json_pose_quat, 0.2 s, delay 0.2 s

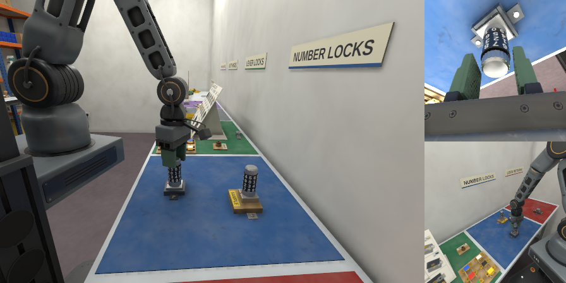R 122 -302 100, 0 0 -100, -99 16 0, 43. Base. Camera -374 -503 338, 93 18 -32, 20 -98 5
{"arm": {"position": [0.122, -0.302, 0.100], "rotation": [0.001, -0.648, 0.762, 0.002], "gripper": 0.043}, "base": [0.000, 0.000, 0.000]}

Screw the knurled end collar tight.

{"arm": {"position": [0.121, -0.303, 0.101], "rotation": [0.003, -0.931, 0.364, -0.001]}}
